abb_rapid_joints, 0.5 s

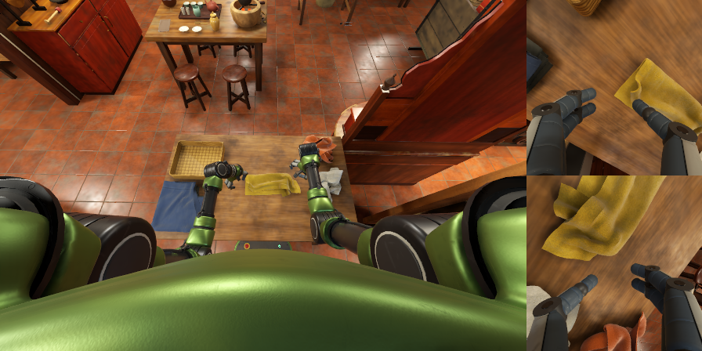R joints -3 8 77 -12 -99 -40, 526 -192 907, 28 24 -93, 68 64 37, 46, tips 0 -32 145, 12 31 147, -12 31 147. L joints -4 -8 98 33 -65 122, 448 137 932, 0 -1 -100, 58 -82 1, 50, tips 0 34 145, 12 -33 146, -12 -33 146. Torso joints 830. Base. Head 0 66. Camera 93 0 1813, 41 0 -91, 0 -100 0
T_ROB_R: MoveAbsJ [-2.7,8.2,77.1,-12.5,-98.6,-40.3], vmax, fine, tool0;
T_ROB_R: g_MoveTo 46.3;
T_ROB_R: Set_thumb [0.0,-32.1,145.3];
T_ROB_R: Set_index [11.5,31.2,147.0];
T_ROB_R: Set_middle [-11.5,31.5,146.7];
T_ROB_L: MoveAbsJ [-4.3,-8.2,97.8,33.4,-65.3,121.8], vmax, fine, tool0;
T_ROB_L: g_MoveTo 50.3;
T_ROB_L: Set_thumb [0.0,34.4,145.4];
T_ROB_L: Set_index [11.5,-33.1,146.5];
T_ROB_L: Set_middle [-11.5,-33.0,146.2];
Set_torso [830.1];
Set_base [0.0,0.0,0.0];
Set_head [0.0,65.8];

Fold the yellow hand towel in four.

T_ROB_R: MoveAbsJ [-3.7,9.8,70.8,-7.5,-107.5,-18.3], vmax, fine, tool0;
T_ROB_R: g_MoveTo 46.5;
T_ROB_R: Set_thumb [0.0,-32.3,145.3];
T_ROB_R: Set_index [11.5,31.0,147.3];
T_ROB_R: Set_middle [-11.5,31.4,146.9];
T_ROB_L: g_MoveTo 50.0;
T_ROB_L: Set_thumb [0.0,34.7,145.3];
T_ROB_L: Set_index [11.5,-33.8,146.3];
T_ROB_L: Set_middle [-11.5,-33.3,146.1];
Set_base [0.1,-0.1,0.0];
Set_head [0.1,65.8];
